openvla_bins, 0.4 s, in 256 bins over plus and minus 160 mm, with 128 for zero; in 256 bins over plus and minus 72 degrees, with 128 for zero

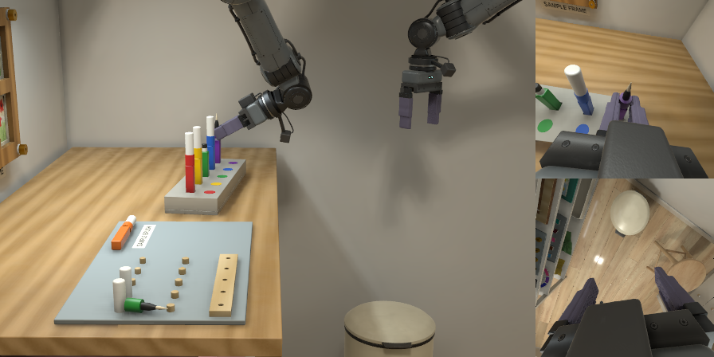R 365 -138 1753, -1 97 25, 77 -15 62, 94. L -114 -112 1756, -86 45 24, 14 -25 96, 19. Base. Camera 437, 0 -97 -25

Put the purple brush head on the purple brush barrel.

128 128 128 128 128 128 255 128 128 128 128 128 128 80 128 128 128
